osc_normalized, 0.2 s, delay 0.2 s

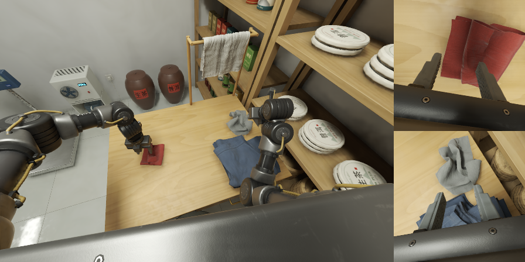R 540 -356 1021, 56 -12 -82, -17 -99 3, 45. L 519 213 853, -1 0 -100, -8 -100 0, 56. Base. Head -9 54. Camera 122 -10 1545, 58 -9 -81, -15 -99 0

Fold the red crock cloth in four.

[0.000, 0.000, 0.000, 0.000, 0.000, 0.000, 0.18, -0.015, -0.105, -0.001, 0.017, -0.003, 0.001, 0.53, 0.000, 0.000, 0.000, 0.000, 0.000]
